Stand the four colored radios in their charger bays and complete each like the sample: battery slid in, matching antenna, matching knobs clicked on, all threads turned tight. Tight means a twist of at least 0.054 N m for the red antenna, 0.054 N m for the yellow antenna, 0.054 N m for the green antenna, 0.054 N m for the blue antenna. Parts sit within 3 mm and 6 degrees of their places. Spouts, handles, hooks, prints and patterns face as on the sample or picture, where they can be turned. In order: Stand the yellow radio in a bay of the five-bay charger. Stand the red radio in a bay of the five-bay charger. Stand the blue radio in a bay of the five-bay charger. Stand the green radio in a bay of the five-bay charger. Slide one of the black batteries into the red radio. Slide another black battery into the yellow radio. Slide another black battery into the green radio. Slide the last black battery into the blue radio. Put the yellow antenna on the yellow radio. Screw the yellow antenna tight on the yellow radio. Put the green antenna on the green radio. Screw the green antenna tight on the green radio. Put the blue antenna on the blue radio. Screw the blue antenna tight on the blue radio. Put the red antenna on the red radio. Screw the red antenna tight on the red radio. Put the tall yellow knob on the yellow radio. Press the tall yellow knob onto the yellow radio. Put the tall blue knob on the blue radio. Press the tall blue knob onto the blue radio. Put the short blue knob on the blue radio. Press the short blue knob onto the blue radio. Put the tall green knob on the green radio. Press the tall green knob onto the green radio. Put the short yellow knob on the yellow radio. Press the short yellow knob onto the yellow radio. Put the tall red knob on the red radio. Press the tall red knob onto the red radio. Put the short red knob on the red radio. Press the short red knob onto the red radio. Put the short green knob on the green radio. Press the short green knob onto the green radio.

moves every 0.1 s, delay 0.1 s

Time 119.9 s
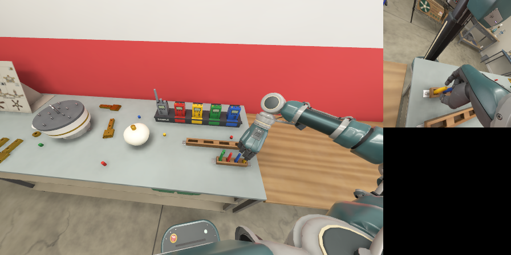C549 R561622316500600500442500419014t515526624i515567626m506544574r490540566l478539559e619561274 E491550

R499503499
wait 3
Rt500505500i500494500
hold
Rt500505500i501494500
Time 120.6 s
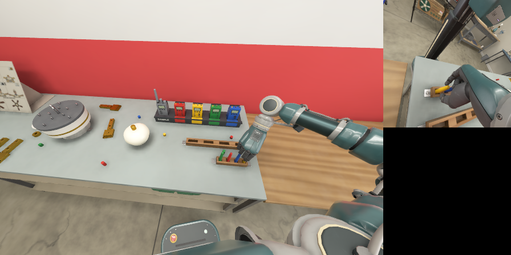C549 R561624316500600500442500419011t515528624i515565626m506544574r490540566l478539559e619561275 E491550

Rt500504500i501494500
Rt500504500i501494500
Rt500504500i501494500
Rt500504500i501494500
